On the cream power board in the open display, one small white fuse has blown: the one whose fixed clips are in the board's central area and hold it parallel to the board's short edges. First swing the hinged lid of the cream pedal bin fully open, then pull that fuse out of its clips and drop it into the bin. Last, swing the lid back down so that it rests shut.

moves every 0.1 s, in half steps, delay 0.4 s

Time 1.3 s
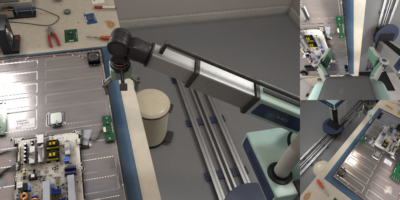C550 R481727448500600500598500520096e505678444

hold
R506510508499500502500
R517526520500502506493
R534550539501504511500
R550572556502506515488
R561588570501508519500
R565596575500508521500
R567598578500508521500
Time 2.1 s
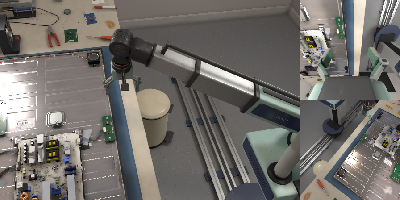C550 R483729450498600500598502519096e506680445

R567598578502508521495
R565598577502508521500
R564598579502508521500
R562600579502508521500
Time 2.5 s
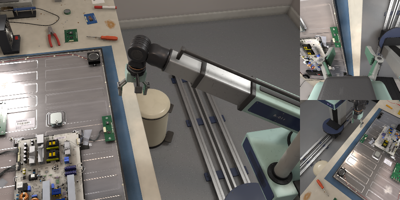C550 R492743461488599501598512515084e521692453

R562600579500508521495
R562600579500508521500
R562600579502508521500
R560600578502508521500
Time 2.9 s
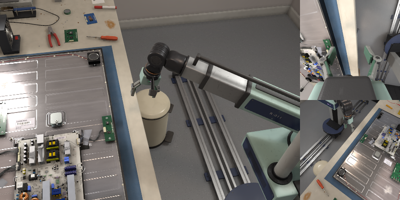C550 R503760473476597502597524511079e538708463

R558602578502510521495
R558602580502510521500
R558602580502508521500
R556602579502508521500
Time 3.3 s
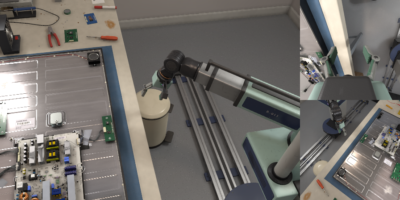C550 R513777486464593504593535507074e554724472

R556602579502508521495
R554604580500510521500
R554604580500510521495
R552604580500508521500
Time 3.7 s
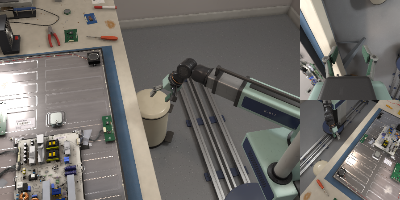C550 R523794499453588506588547503069e569740481

R552604580502508521500
R552604580502508521500
R551606582503510520495
R549606581503510520500
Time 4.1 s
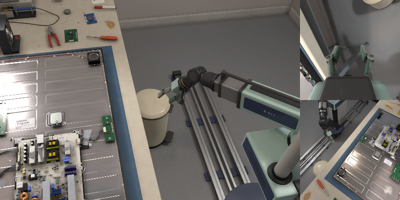C550 R532811513443582509582557499059e581757490

R547608581503510520500
R547608581500508521500
R545608580500508521495
R545608582500508521500
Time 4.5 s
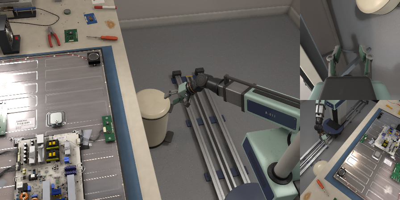C550 R540828526434574513574567496054e592775500

R543608581503508520500
R543610581503508520500
R541610581501508519495
R541610581500510521500
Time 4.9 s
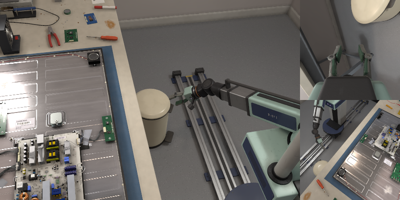C550 R548846539426565516565576492049e602794510

R539610580500510521500
R538606578502508521500
R534600575501508519500
R529586563502506515500
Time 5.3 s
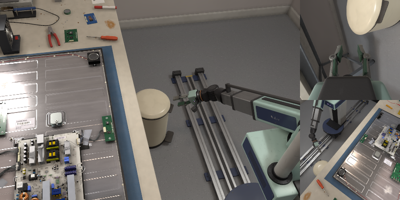C550 R555864552420556520555583490044e610815521

R522564546501506511500
R514540529
R508520515
R503508505499500502500
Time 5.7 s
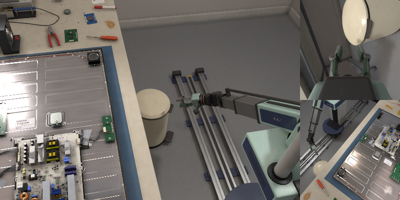C550 R561881565414546524544589488044e617837532

hold
hold
R500500500
R500504500
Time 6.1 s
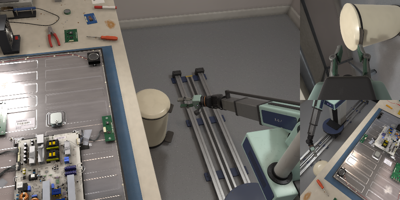C550 R564888570413542526541591488044e620847537

R498520501501500502500
R494540500502500507500
R487568502504500514500
R480584503506500516500
R469582507504500516500
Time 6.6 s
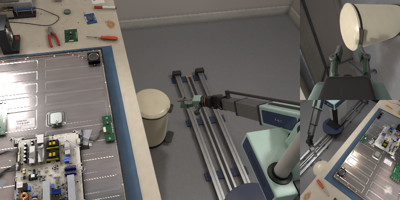C550 R564889570413542526540591488044e620848538

R457564510503500511500
R445538515502500507500
R442512514
R455480512500500500500
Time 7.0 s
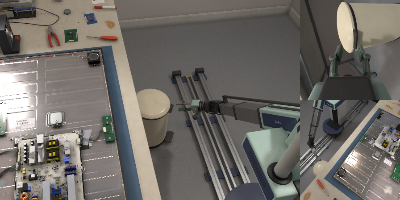C550 R561899570410535527534594490044e619859538

R473448507499500496500
R484414504497500489500
R482390505496500484500
R471372508495500482500
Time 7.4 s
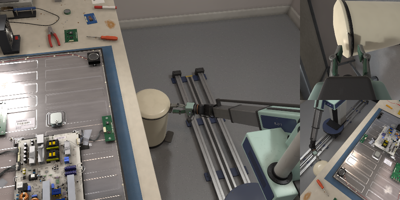C550 R553905573409531527530595491044e613870541

R459368511494500479500
R445370515494500479500
R434376518494500479500
R422384523494500479500
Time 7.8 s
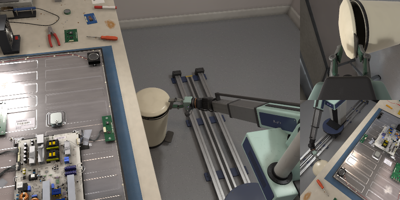C550 R549892574411537526536593490044e609857541

R413390527494500477500
R402400529494502477500
R393412531494502477500
R384426535494502477500
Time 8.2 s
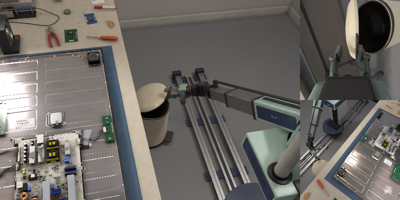C550 R541871576416549524547587486044e600832543

R375438536494500477500
R368452538494500477500
R365464540494500479500
R368478538494500479500
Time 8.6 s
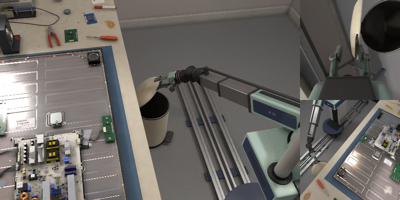C550 R525854581424560523558580483044e583811548

R375488536494500479500
R391498530493500481500
R411504526494500484500
R432506520495500488500
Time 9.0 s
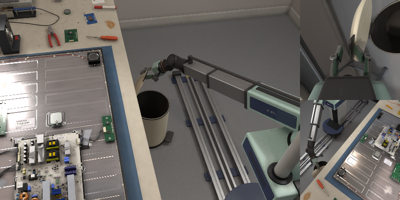C550 R504845587432570520568571480041e560798556

R450506514498500491500
R471504508499500496500
hold
hold
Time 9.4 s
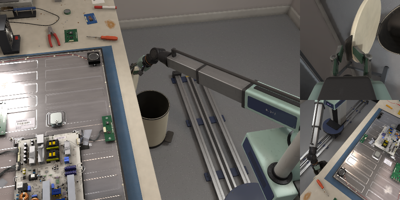C550 R486844592440578518575563478040e538793564

R496504501
hold
hold
R504496499
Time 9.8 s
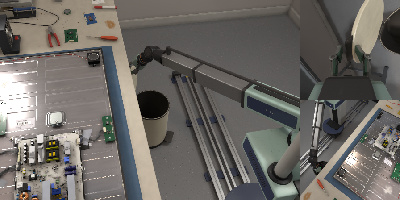C550 R482845594442580517577560477042e531792566

R518482495
R534458489
R549434483500500500500
R555408475501498498500
R552390463500496494500
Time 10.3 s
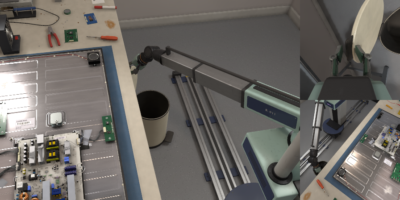C550 R482844594443580517577560477042e531792566

R549380454498494491500
R546372451499492489500
R542374443499492489500
R538376436500492487492
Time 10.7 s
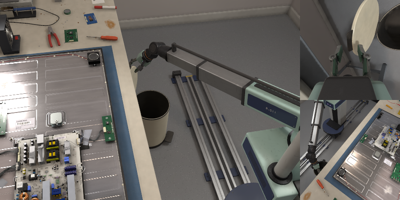C550 R490833590443580517577560478044e537784563

R529382423500492487500
R520388412500490487500
R507400400500490487500
R495412390500490487500
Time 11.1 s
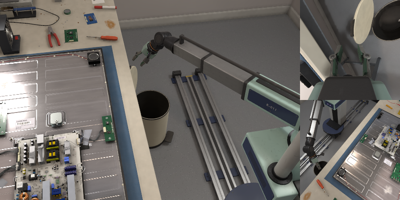C550 R497812582447583514581555481044e543764557

R484424378499492489500
R478434375499492489500
R473438371499492489500
R472444369499492489500
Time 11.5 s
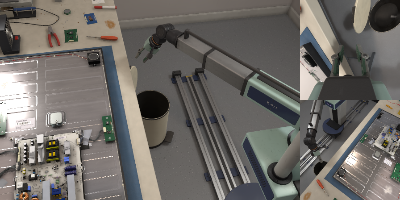C550 R500794567452587511586549485036e545745545

R468444368499492489500
R468448368499492489495
R464450368499492489500
R462454368499492489500
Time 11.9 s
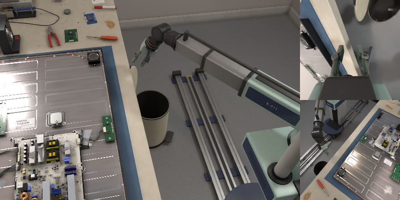C550 R496783547458590509590543489036e540734528

R460458367499492489500
R458460367499492489500
R456464366499492489500
R452466367499492489500
